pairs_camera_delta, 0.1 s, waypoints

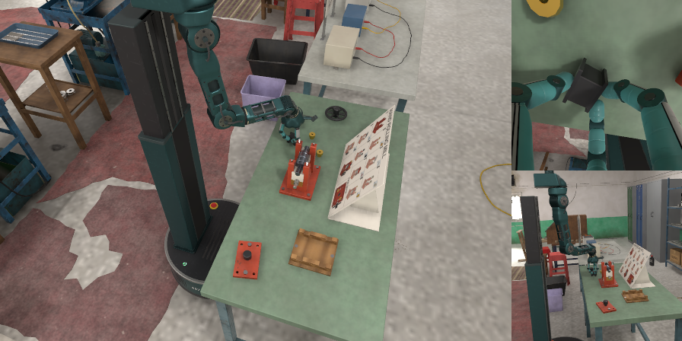R 161 -146 1715, 2 66 75, -57 62 -54, 28, tips 0 -38 153, 12 7 151, -13 7 151. Base. Camera 1233, -2 -66 -75

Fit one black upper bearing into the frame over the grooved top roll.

position x=+0 y=-17 z=-23 rotation rx=+0.3 ry=+0.2 rz=+0.6 grip=-17 thumb thumb_x=+0 thumb_y=+17 thumb_z=-5 index index_x=-11 index_y=-9 index_z=-7 middle middle_x=+10 middle_y=-8 middle_z=-6 | base forward=+0 left=+0 turn_left=+0.0
